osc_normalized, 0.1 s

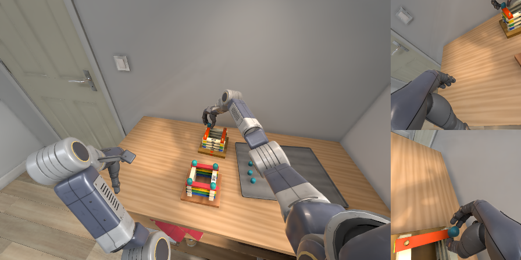R 743 -259 116, 0 0 -100, 93 36 0, 28, tips 15 25 124, 24 69 126, 6 69 125, -10 41 64, -22 40 58. L 456 143 203, 0 0 -100, -99 12 0, 96, tips 15 12 123, 21 -106 124, 4 -106 125, -13 -107 122, -28 -104 102. Base. Camera 117 -22 626, 75 -19 -64, -24 -97 0

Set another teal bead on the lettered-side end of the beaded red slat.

[0.002, -0.002, 0.021, 0.000, 0.000, 0.000, 0.40, 0.000, 0.000, 0.000, 0.000, 0.000, 0.000, 0.000, 0.000, 0.000, 0.000, 0.000, 0.000, 0.000, 0.000, 0.000, 0.000, 0.000, 0.000, 0.000, 0.000, 0.000, -1.00, 0.000, 0.000, 0.000, 0.000, 0.000, 0.000, 0.000, 0.000, 0.000, 0.000, 0.000, 0.000, 0.000, 0.000, 0.000, 0.000, 0.000, 0.000]
